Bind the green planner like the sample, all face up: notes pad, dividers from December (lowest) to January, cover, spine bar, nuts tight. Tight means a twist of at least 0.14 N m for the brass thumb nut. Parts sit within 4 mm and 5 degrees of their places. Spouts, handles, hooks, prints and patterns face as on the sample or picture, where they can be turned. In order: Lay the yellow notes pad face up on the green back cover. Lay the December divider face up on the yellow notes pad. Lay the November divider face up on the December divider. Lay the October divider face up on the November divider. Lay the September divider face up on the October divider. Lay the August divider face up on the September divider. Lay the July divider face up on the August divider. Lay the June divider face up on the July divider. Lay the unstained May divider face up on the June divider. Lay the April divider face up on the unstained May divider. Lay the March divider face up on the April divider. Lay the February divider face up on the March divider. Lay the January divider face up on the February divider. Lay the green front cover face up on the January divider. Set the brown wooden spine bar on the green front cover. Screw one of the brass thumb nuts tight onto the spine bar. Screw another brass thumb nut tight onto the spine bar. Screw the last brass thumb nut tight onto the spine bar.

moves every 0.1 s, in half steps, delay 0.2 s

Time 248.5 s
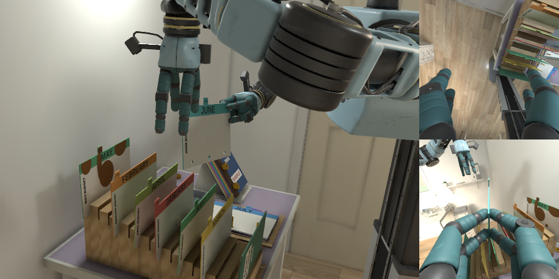C519 R518574513447504416418521553000t519494630i519505630m481506631r481494630e593522592 L489550420500600500511500599112t519566631i519434631m481434631r481566631e527514356

R560520538466530487500
R562526531466530487500
R560532526466530487500
R560538521465528485500
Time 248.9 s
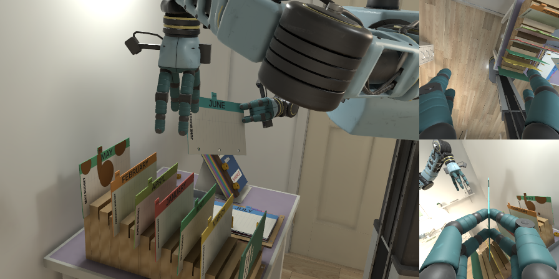C519 R528577521432493427431540561000t519494630i519505630m481506631r481494630e597518591 L489550420500600500511500599112t519566631i519434631m481434631r481566631e527514356

R559540518465528485500
R561540517465528485500
R560540515466530487500
R561542517466530487500
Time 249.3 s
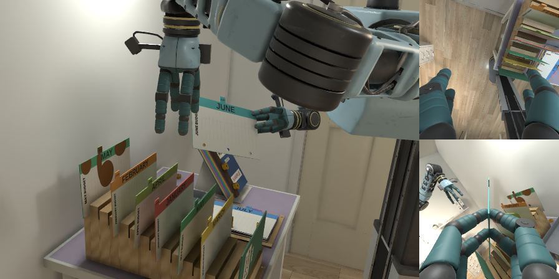C519 R537583525419487442447558561000t519494630i519505630m481506631r481494630e596522591 L489550420500600500511500599112t519566631i519434631m481434631r481566631e527514356

R558542516465530485500
R555546513465528485500
R549550508465528485500
R543558502465528485500
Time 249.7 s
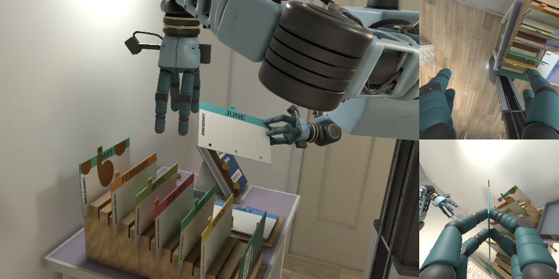C519 R547590529409485461463574556000t519494630i519505630m481506631r481494630e594532591 L489550420500600500511500599112t519566631i519434631m481434631r481566631e527514356

R537564498465530485500e489590468
R534570495465530485500
R532572493466530487500
R529576492466530487500e518578455
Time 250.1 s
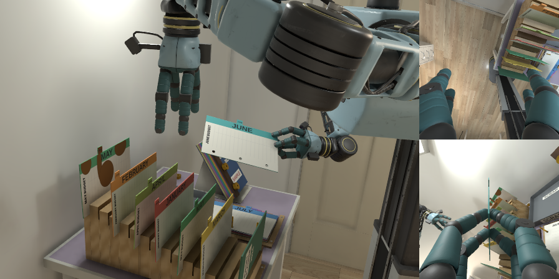C519 R554600531403487480480587545000t519494630i519505630m481506631r481494630e593545587 L489550420500600500511500599112t519566631i519434631m481434631r481566631e527514356

R528580495466530487500e534570452
R523592498467528484500e548562449
R518604502469526485500m500468477r500531477e551558444
R512614504474524486500e540558438
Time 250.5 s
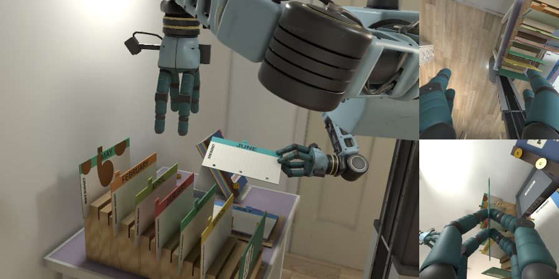C519 R559614530400493500493596528000t519494630i519505630m481506631r481494630e595560579 L489550420500600500511500599112t519566631i519434631m481434631r481566631e527514356

R506614506479520488500
R504602505484514491500
R503584503
R503558501494504496500
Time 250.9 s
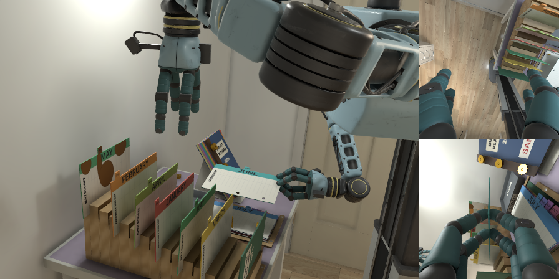C519 R560633532401501514502599514000t519494630i519505630m481506631r481494630e602570569 L489550420500600500511500599112t519566631i519434631m481434631r481566631e527514356

R503538501
hold
hold
hold
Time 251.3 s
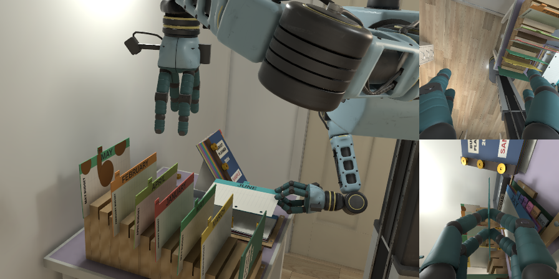C519 R561643532401503516505599510000t519494630i519505630m481506631r481494630e603576561 L489550420500600500511500599112t519566631i519434631m481434631r481566631e527514357

hold
R501502496
R497504491
R493506481
R490506476
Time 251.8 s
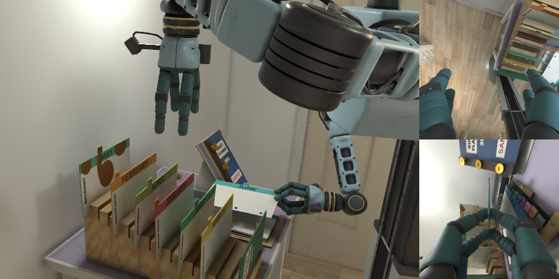C519 R561644532401504516505599510000t519494630i519505630m481506631r481494630e603577560 L489550420500600500511500599112t519566631i519434631m481434631r481566631e527514356

R491510475
R493512481
R498514488
R501514496
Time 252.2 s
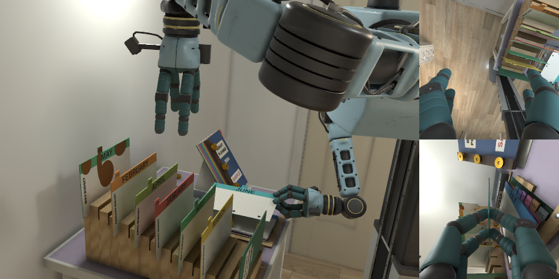C519 R559645529401503516505599510000t519494630i519505630m481506631r481494630e602578558 L489550420500600500511500599112t519566631i519434631m481434631r481566631e527514356

R502514499
R503514501
R503516501497502499500
R502518499494502496500
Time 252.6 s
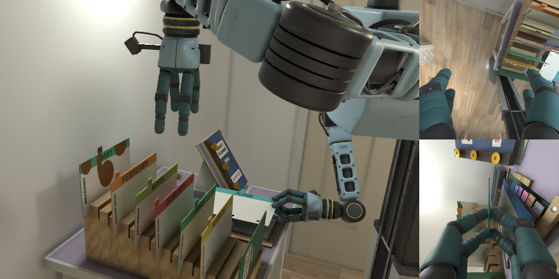C519 R558648527401503516505599510000t519494630i519505630m481506631r481494630e602580555 L489550420500600500511500599112t519566631i519434631m481434631r481566631e527514356

R502520499487502492500
R501522502483500487500
R501518502480500479500
R501510502484502472500e492478543
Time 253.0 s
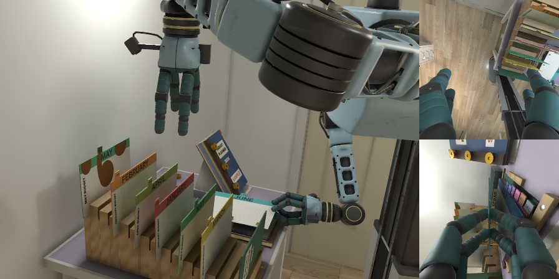C519 R558651527402506517507599507000t519494630i519505630m481506631r481494630e602581553 L489550420500600500511500599112t519566631i519434631m481434631r481566631e527514356

R500504500488502472500
R502500499492500477500
R502500499495498487500
hold
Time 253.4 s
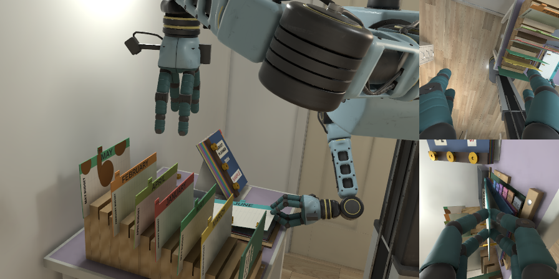C519 R558654527404522516521598497000t519494630i519506630m481506631r481494630e601578559 L489550420500600500511500599112t519566631i519434631m481434631r481566631e527514356

hold
hold
hold
Rt500511495i500482490m500482490r500517490
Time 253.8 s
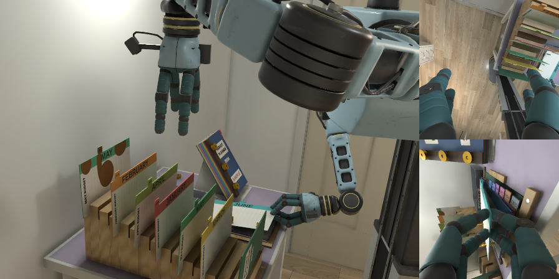C519 R558654527405527515527596495000t519494630i519506631m481506631r481495630e601576562 L489550420500600500511500599112t519566631i519434631m481434631r481566631e527514356

Rt500501500i500501500m500499500r500499500
Rt500498500i500502500m500502500r500498500
Rt500496500i500503500m500504500r500496500
Rt500493500i500505499m500506499r500494500
Rt500493500i500506499m500506499r500493500
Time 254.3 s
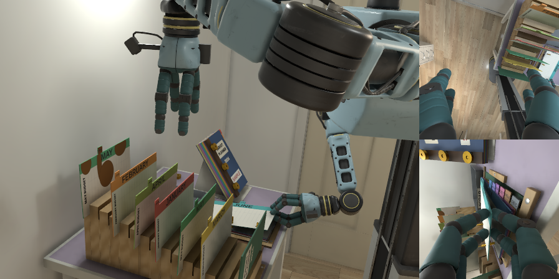C519 R558654527405527515527596495000t519493630i519509631m481508631r481492630e601576561 L489550420500600500511500599112t519566631i519434631m481434631r481566631e527514356

Rt500496501i500504500m500504500r500496501
Rr500498501
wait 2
R504498499i500501501
R508498497
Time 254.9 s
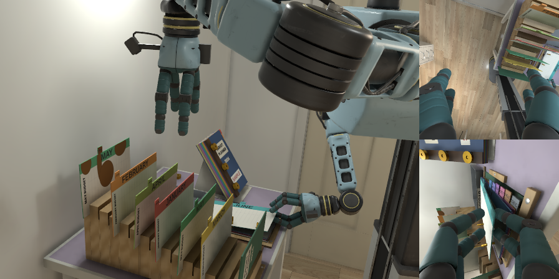C519 R558654527405528515527596495012t519486631i519514631m481514631r481486631e601576562 L489550420500600500511500599112t519566631i519434631m481434631r481566631e527514356

R515498495
R525498491
R534494488
R539486484503498501500i500499499
R535470486508494504500
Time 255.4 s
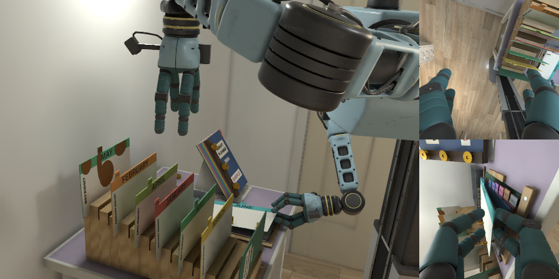C519 R560654527405527515527596495013t519486631i519515632m481514631r481486631e602576561 L489550420500600500511500599112t519566631i519434631m481434631r481566631e527514356

R527448486513488508500
R513426489519480512500
R501408491525474517500
R487400494530470519500e483458555
